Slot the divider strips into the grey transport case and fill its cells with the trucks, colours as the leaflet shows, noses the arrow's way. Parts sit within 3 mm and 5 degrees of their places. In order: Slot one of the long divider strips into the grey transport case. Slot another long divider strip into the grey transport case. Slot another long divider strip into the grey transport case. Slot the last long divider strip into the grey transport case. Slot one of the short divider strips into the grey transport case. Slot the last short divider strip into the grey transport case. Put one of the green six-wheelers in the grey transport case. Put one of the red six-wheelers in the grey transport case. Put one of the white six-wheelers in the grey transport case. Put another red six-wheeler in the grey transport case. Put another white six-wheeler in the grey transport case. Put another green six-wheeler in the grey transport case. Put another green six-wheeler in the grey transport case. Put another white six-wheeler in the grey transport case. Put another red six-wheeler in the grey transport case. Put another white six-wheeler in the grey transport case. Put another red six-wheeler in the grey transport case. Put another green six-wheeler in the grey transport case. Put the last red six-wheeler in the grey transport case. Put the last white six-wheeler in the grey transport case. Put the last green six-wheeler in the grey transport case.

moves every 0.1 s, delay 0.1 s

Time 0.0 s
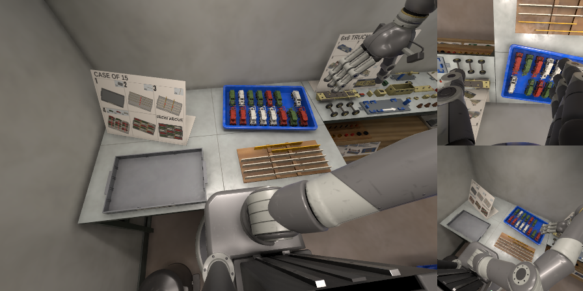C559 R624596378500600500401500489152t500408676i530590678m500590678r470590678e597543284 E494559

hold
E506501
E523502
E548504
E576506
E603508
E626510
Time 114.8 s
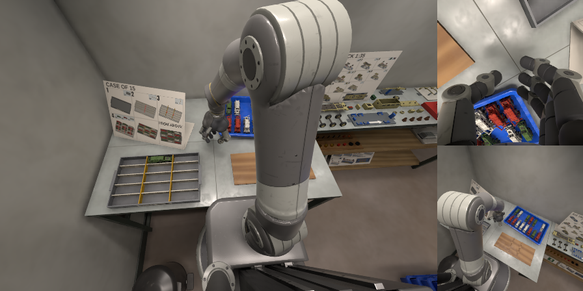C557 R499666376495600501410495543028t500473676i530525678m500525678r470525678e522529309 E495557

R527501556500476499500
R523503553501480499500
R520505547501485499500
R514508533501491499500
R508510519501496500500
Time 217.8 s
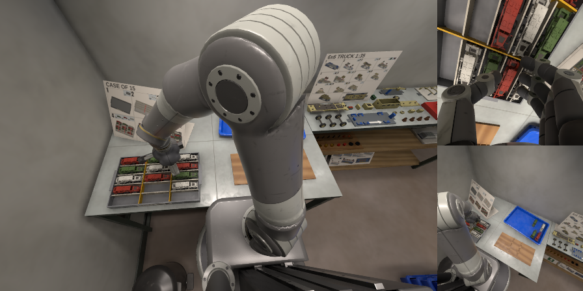C557 R454666338495599509454490588029t500473676i530525678m500525678r470525679e515525292 E495557

R554499525500488499500
R554500525500487499500
R555500525499487498500
R554499526499487498500
R554499526500487499500
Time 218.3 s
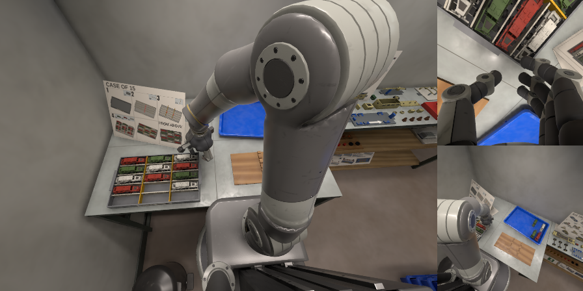C557 R485665352494600506435491575029t500473676i530525678m500525678r470525679e526523293 E495557

R555500525500487499500
R555500525499487498500
R554500526499488498500
R554500526500488499500
R554501525500487499500
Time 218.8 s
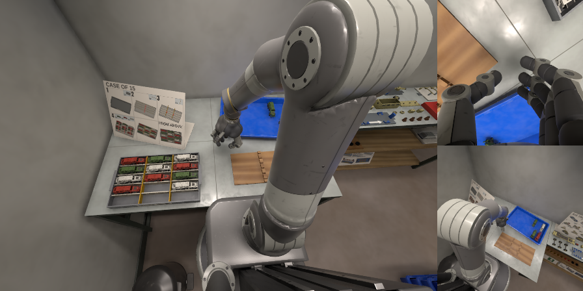C557 R515665366494600503418493557029t500473676i530525678m500525678r470525679e535524299 E495557

R554501526500487499500
R554501526500487498500
R555501525500487498500e515509518
R555501525500487499500
R554501526500488499500
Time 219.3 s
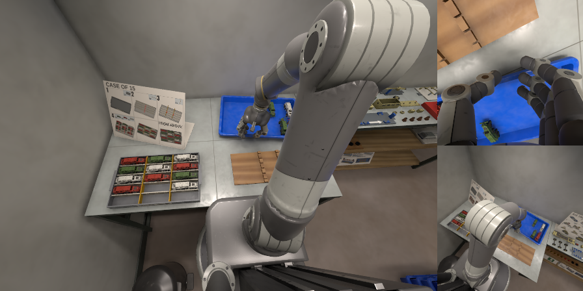C557 R545666380494600501407494535029t500473676i530525678m500525678r470525679e545529309 E495557

R554501526500488498500
R554501525501488498500
R554501525501488499500
R554502525500489499500
R549503523500492499500
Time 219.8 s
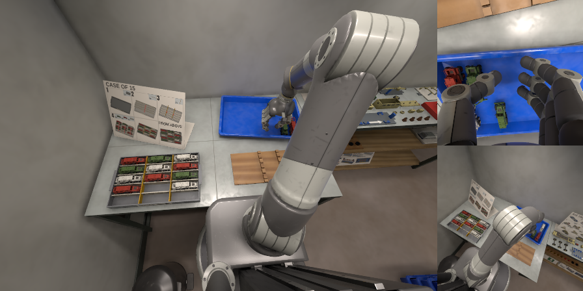C557 R576666395496600500401496512029t500473676i530525678m500525678r470525679e559538321 E495557

R542505520501495499500
R530508514
R518510508
R507506504
hold
